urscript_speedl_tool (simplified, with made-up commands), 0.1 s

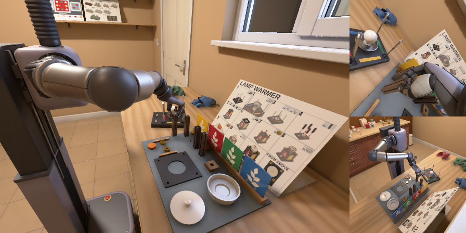R 8 334 635, 0 100 0, 93 0 37, 15, tips 13 27 104, 20 54 105, 5 54 105, -8 36 46. Base. Camera 458, 1 47 88, 100 -2 0

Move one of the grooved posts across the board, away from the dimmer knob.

speedl(in_tool([0.000, 0.000, 0.000, 0.00, 0.00, 0.00]), a=5)
rq_move(253)
set_thumb([0.000, 0.000, 0.000])
set_index([0.000, 0.000, 0.000])
set_middle([0.000, 0.000, 0.000])
set_ring([0.000, 0.000, 0.000])
set_base([0.000, 0.000, 0.00])
